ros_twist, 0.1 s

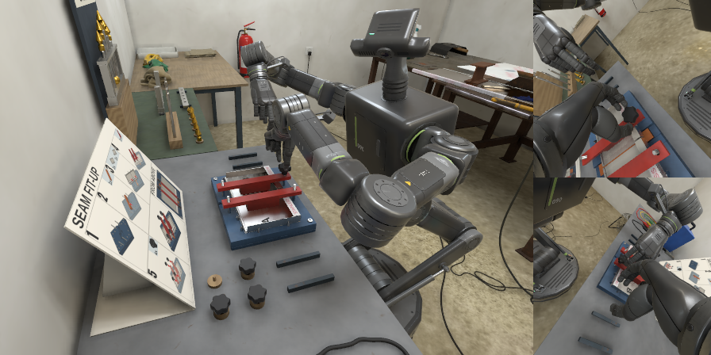R 375 -201 972, 0 0 -100, -1 100 0, 46, tips 15 16 124, 24 77 126, 6 77 125, -10 40 66, -21 39 60. L 382 -38 918, 0 0 -100, 16 99 0, 35, tips 16 -22 124, 24 -72 126, 6 -71 125, -10 -43 56, -22 -41 51. Base. Camera 677 658 1353, -28 -79 -55, -95 32 2

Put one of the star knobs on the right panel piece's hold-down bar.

right_twist: {linear: {x: -0.004, y: 0.000, z: 0.001}, angular: {x: 0.00, y: 0.00, z: 0.00}}
right_gripper: {position: 0.047}
right_thumb: {thumb_x: 0.000, thumb_y: 0.000, thumb_z: 0.000}
right_index: {index_x: 0.000, index_y: 0.000, index_z: 0.000}
right_middle: {middle_x: 0.000, middle_y: 0.000, middle_z: 0.000}
right_ring: {ring_x: 0.000, ring_y: 0.000, ring_z: 0.000}
right_little: {little_x: 0.000, little_y: 0.000, little_z: 0.000}
left_twist: {linear: {x: 0.065, y: 0.114, z: 0.015}, angular: {x: 0.00, y: -0.01, z: 0.63}}
left_gripper: {position: 0.051}
left_thumb: {thumb_x: 0.000, thumb_y: -0.015, thumb_z: 0.006}
left_index: {index_x: -0.001, index_y: 0.011, index_z: -0.001}
left_middle: {middle_x: 0.000, middle_y: 0.000, middle_z: 0.000}
left_ring: {ring_x: 0.000, ring_y: 0.030, ring_z: 0.030}
left_little: {little_x: 0.000, little_y: 0.000, little_z: 0.000}
cmd_vel: {linear: {x: 0.000, y: 0.000}, angular: {z: 0.00}}
